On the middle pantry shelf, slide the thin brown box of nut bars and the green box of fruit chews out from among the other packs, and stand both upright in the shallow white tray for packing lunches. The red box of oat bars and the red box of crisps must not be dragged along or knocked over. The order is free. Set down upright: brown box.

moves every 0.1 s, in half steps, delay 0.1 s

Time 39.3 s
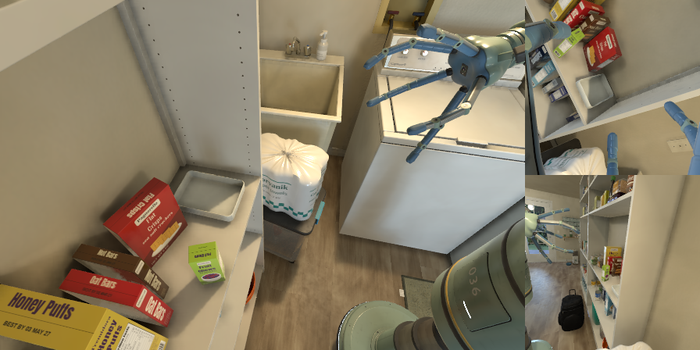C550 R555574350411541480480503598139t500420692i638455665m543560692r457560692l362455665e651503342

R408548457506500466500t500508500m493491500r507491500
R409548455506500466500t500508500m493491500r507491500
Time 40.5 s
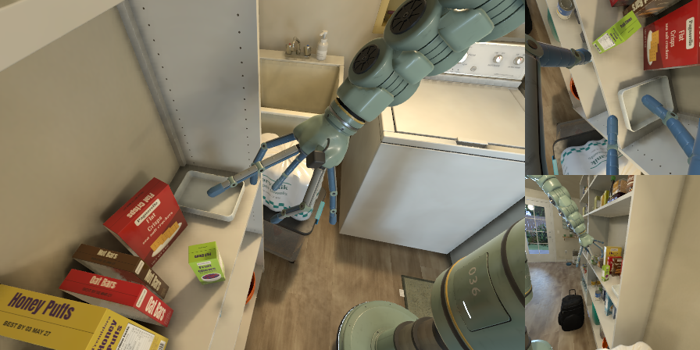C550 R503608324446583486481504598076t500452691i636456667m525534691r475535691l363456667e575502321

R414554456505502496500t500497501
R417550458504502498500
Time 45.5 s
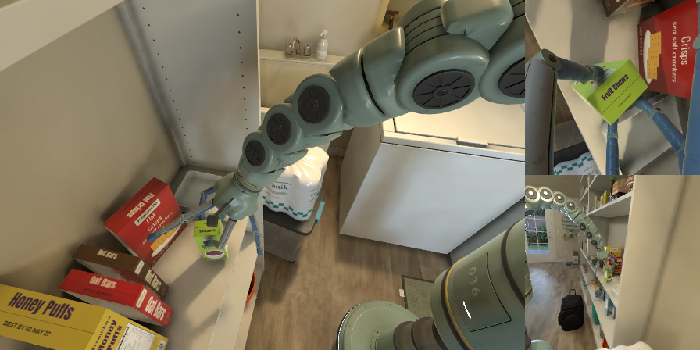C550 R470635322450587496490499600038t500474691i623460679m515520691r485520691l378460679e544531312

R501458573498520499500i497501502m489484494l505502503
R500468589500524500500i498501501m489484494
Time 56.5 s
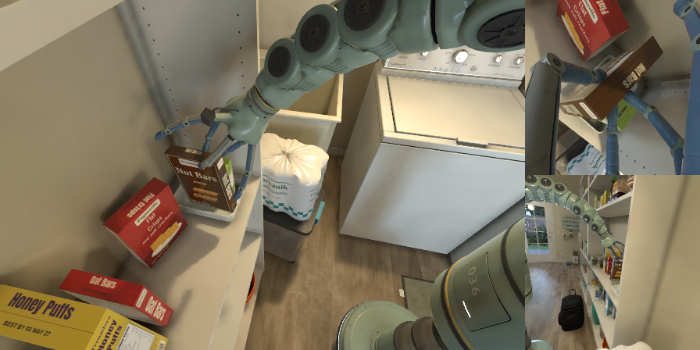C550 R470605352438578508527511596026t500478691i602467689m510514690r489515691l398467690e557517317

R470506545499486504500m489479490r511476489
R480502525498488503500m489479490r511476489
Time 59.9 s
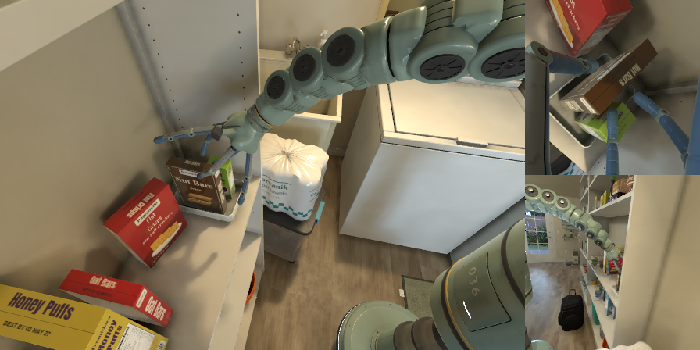C550 R467619359432573505519512597063t500461691i626459676m522530691r478530691l375460677e559535334

R565432486496506485500i509497493l490497492
R574442483494506484500l494498494
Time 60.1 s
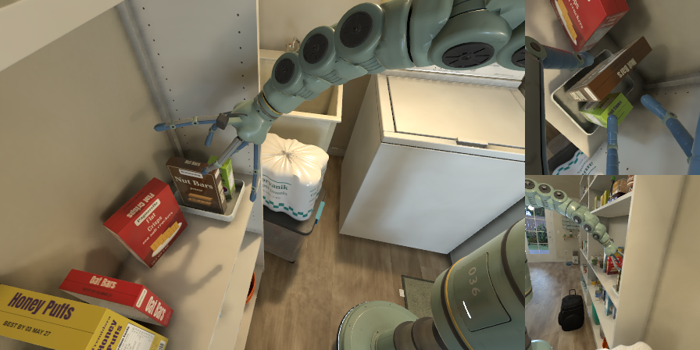C550 R473612358435576505522511597078t500454691i634456669m526536691r474536691l367457670e561529330

R575464479497500493500i502499498e516442438
R571482478501496506500i501500499l499500499
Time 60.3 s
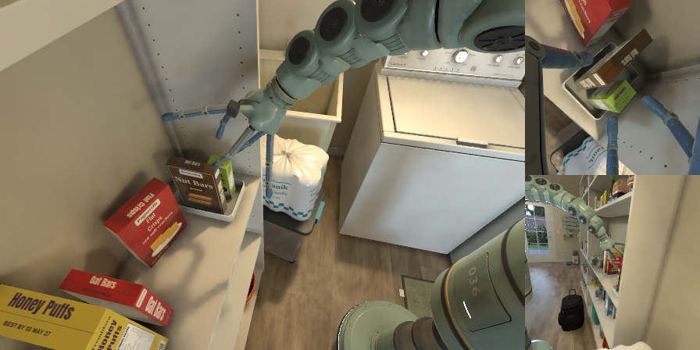C550 R481606357438578506524512596079t500453691i637455666m527537691r473537691l364456668e563521323

R558488482503496509500
R547492488503496507500l495498495e515484474
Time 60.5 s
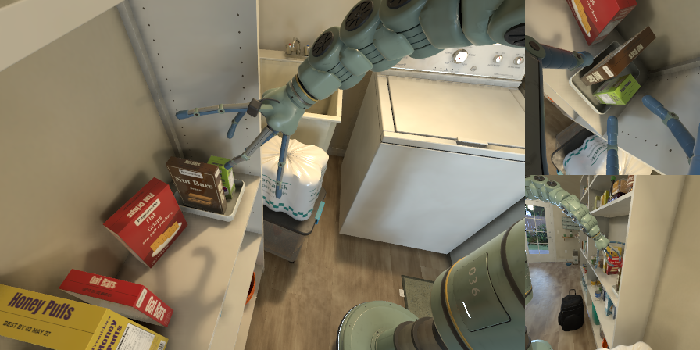C550 R488604355434575505522512597079t500453691i638455666m527537691r473537691l366457670e565517317

R532502488502496501500l495498495e511486491
R517504492501496498500
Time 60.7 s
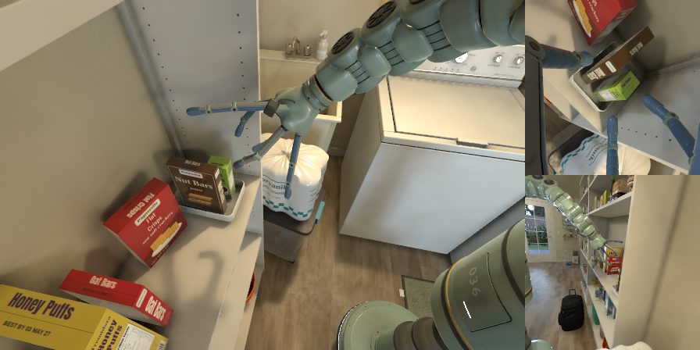C550 R492603354431573505520512597079t500453691i638455665m527537691r473537691l365456669e567516314

R506500495
hold
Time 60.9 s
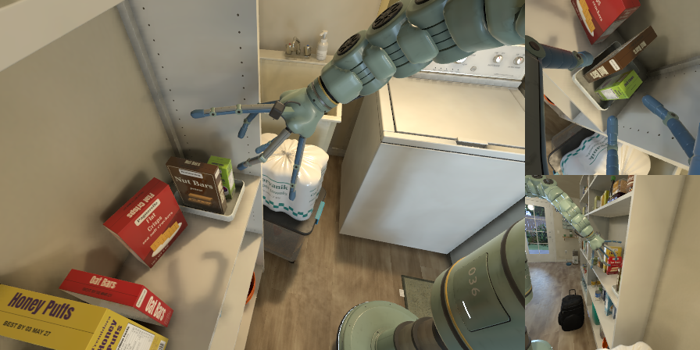C550 R493604353431573505519511598079t500453691i638455665m527537691r473537691l363456667e568515313

hold
hold
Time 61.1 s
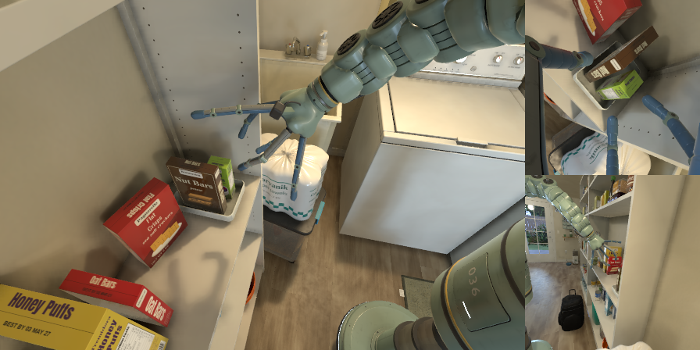C550 R493604353432573505519511598079t500453691i638455665m527537691r473537691l363456667e568515313

hold
hold
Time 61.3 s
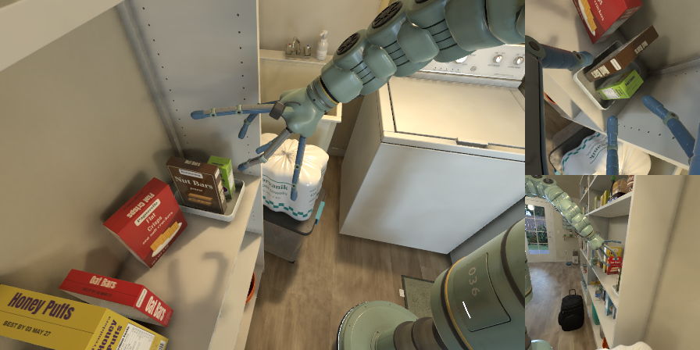C550 R493604353432573505519511598079t500453691i638455665m527537691r473537691l363455667e568515313

hold
hold
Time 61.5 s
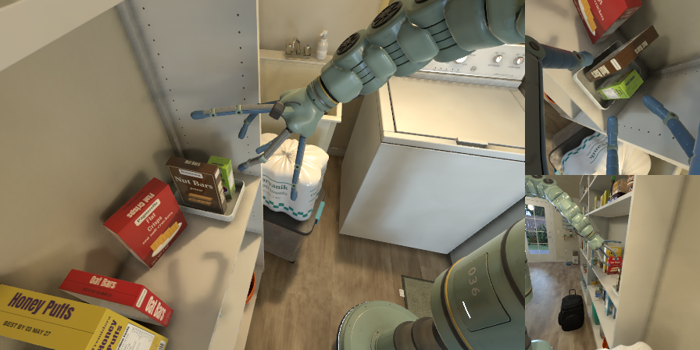C550 R493604353432573505519511598079t500453691i638455665m527537691r473537691l363455667e568515313

hold
hold
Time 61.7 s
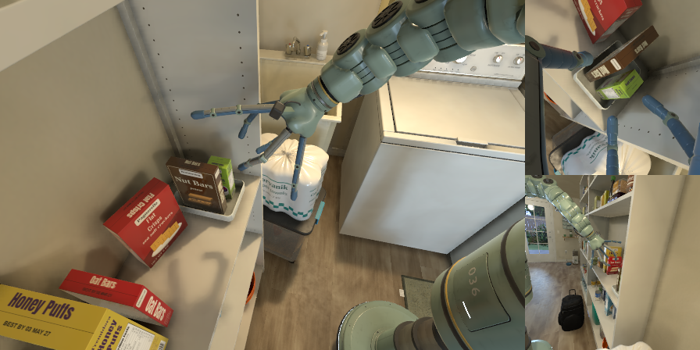C550 R493604353432573505519511598079t500453691i638455665m527537691r473537691l363455667e568515313

hold
hold
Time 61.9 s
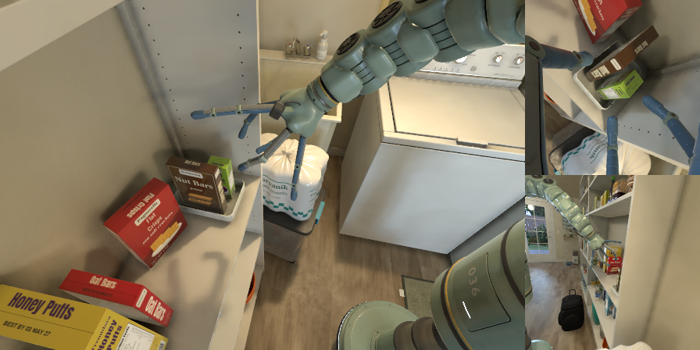C550 R493604353432573505519511598079t500453691i638455665m527537691r473537691l363455667e568515313

done
